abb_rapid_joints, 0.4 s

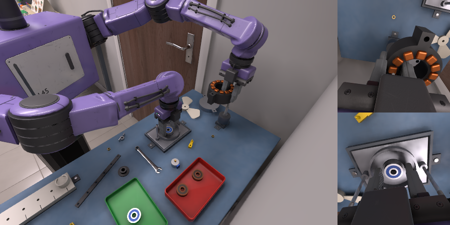R joints 92 -7 76 70 70 92 -109, 462 131 33, 0 0 -100, -38 -93 0, 46. L joints 114 26 54 56 -27 -101 -59, 645 253 172, -1 0 -100, -93 37 1, 28. Torso joints 716. Base. Camera 646 -289 544, -29 67 -68, 91 41 1
T_ROB_R: MoveAbsJ [91.8,-7.4,75.9,69.7,69.6,92.1,-109.3], vmax, fine, tool0;
T_ROB_R: g_MoveTo 45.7;
T_ROB_L: MoveAbsJ [114.1,25.8,54.2,56.2,-27.2,-100.5,-59.3], vmax, fine, tool0;
T_ROB_L: g_MoveTo 27.9;
Set_torso [716.0];
Set_base [0.0,0.0,0.0];

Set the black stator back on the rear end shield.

T_ROB_R: MoveAbsJ [98.5,-4.8,79.0,72.8,72.0,97.3,-109.0], vmax, fine, tool0;
T_ROB_L: MoveAbsJ [117.6,27.4,53.3,64.0,-27.3,-99.7,-54.8], vmax, fine, tool0;
T_ROB_L: g_MoveTo 0.0;
